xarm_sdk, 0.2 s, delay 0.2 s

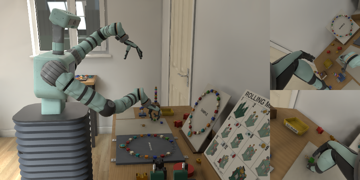R 584 43 15, 2 17 -98, 99 -11 0, 13, tips 12 21 104, 13 58 105, 5 37 62. L 457 136 392, 0 0 -100, -100 0 0, 81, tips 13 10 103, 18 -89 104, 3 -90 105. Base. Camera 352 -1386 567, 7 97 -24, 100 -8 -1
right.set_servo_cartesian([584.4, 42.8, 14.9, 179.9, -10.0, 83.9])
right.set_gripper_position(140)
right.move_thumb(12.5, 21.3, 104.1)
right.move_index(13.2, 57.8, 104.9)
right.move_middle(5.2, 36.6, 62.0)
left.set_servo_cartesian([457.4, 135.8, 391.6, 179.8, -0.1, -89.9])
left.set_gripper_position(850)
left.move_thumb(12.7, 10.3, 103.3)
left.move_index(17.8, -89.0, 104.3)
left.move_middle(3.4, -89.5, 105.2)
base.move(0.0, 0.0, 0.0)

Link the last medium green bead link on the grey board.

right.set_servo_cartesian([584.7, 42.5, 14.2, 179.9, -9.9, 83.9])
right.set_gripper_position(84)
right.move_thumb(12.5, 25.3, 104.1)
right.move_index(12.2, 54.8, 104.9)
right.move_middle(5.2, 36.8, 61.3)
left.set_servo_cartesian([457.2, 135.6, 391.7, 179.8, -0.1, -89.9])
